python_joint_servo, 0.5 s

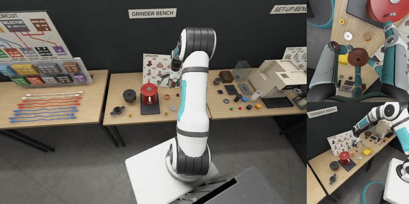R joints 27 43 92 0 45 26, 583 -263 258, 0 0 -100, 60 -80 0, 50, tips 0 -33 146, 90 -29 145, 19 27 146, -19 27 146, -89 -29 145. Torso joints 831. Base. Camera 9 155 1007, 53 -24 -82, -41 -91 0
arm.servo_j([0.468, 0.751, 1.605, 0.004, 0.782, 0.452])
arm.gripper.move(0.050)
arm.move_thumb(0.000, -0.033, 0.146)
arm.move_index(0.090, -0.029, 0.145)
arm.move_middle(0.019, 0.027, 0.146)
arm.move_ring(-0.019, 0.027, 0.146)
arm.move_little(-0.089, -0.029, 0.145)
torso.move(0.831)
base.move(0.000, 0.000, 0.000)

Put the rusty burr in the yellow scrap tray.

arm.servo_j([0.703, 0.790, 1.606, -0.005, 0.742, 0.644])
arm.gripper.move(0.035)
arm.move_thumb(0.000, -0.023, 0.142)
arm.move_middle(0.015, 0.020, 0.143)
arm.move_ring(-0.015, 0.020, 0.143)
